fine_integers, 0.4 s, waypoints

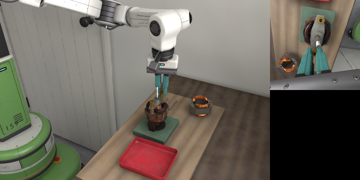R 756 246 168, -1 0 -100, -85 -53 0, 12. Camera 1235 -386 677, -58 61 -54, 74 68 -3
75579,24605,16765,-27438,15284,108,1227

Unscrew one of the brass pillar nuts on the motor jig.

75571,24617,16806,-27828,14601,74,2726
